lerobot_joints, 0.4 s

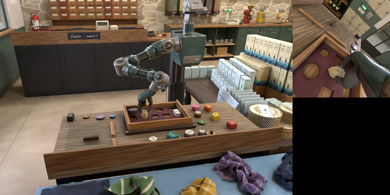R joints 13 71 -26 122 39 -114 127, 373 -410 66, 0 0 -100, -9 -100 0, 14, tips 16 27 124, 17 67 125, 7 45 63, -10 43 56, -22 41 51. Torso joints 743. Base. Camera 1572 -755 699, -88 26 -40, 28 96 1
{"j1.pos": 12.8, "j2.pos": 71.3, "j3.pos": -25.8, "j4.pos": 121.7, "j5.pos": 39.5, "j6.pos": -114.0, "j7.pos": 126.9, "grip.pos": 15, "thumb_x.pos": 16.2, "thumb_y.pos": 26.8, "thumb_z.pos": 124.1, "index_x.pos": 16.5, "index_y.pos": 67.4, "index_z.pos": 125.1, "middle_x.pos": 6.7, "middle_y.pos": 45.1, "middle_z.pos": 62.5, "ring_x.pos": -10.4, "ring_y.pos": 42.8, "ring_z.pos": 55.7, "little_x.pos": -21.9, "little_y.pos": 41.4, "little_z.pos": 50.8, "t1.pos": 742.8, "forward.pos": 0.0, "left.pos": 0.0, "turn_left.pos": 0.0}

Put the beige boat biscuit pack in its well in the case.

{"j1.pos": 11.5, "j2.pos": 70.4, "j3.pos": -26.7, "j4.pos": 120.2, "j5.pos": 38.4, "j6.pos": -112.3, "j7.pos": 127.2, "grip.pos": 0, "thumb_x.pos": 19.1, "thumb_y.pos": 50.9, "thumb_z.pos": 116.0, "index_x.pos": 19.1, "index_y.pos": 43.4, "index_z.pos": 116.8, "middle_x.pos": 6.8, "middle_y.pos": 44.3, "middle_z.pos": 63.0, "ring_x.pos": -10.6, "ring_y.pos": 43.1, "ring_z.pos": 55.5, "little_x.pos": -21.4, "little_y.pos": 41.3, "little_z.pos": 50.7, "t1.pos": 742.8, "forward.pos": -0.1, "left.pos": -0.2, "turn_left.pos": 0.0}
